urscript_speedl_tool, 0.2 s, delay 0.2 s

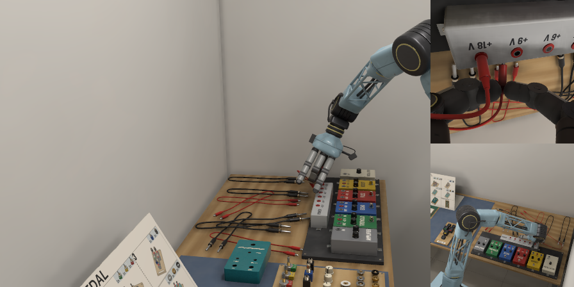R 296 649 1770, -45 88 -14, -24 -27 -93, 2, tips 0 -13 159, 30 95 176, 0 12 162, -30 103 173. Base. Camera 722, -1 27 96, 100 5 0

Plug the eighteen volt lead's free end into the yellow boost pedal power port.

speedl(in_tool([0.002, -0.003, 0.000, 0.02, 1.02, 0.01]), a=5)
rq_move(255)
set_thumb([0.000, 0.000, 0.000])
set_index([0.000, 0.000, 0.000])
set_middle([0.000, 0.000, 0.000])
set_ring([0.000, 0.000, 0.000])
set_base([0.000, 0.000, 0.00])
